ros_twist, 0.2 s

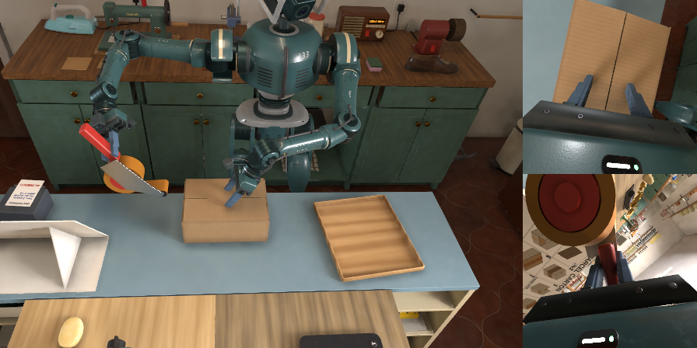R 499 -517 301, 93 21 -32, -1 85 53, 22. L 491 -190 123, 2 -50 -86, -100 -3 0, 59. Base. Camera 1355 -199 1056, -71 9 -69, 6 100 6

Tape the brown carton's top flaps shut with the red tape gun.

right_twist: {linear: {x: 0.001, y: 0.000, z: -0.054}, angular: {x: 0.00, y: 0.00, z: 0.00}}
right_gripper: {position: 0.000}
left_twist: {linear: {x: 0.000, y: 0.000, z: 0.000}, angular: {x: 0.00, y: 0.00, z: 0.00}}
left_gripper: {position: 0.059}
cmd_vel: {linear: {x: 0.000, y: 0.000}, angular: {z: 0.00}}
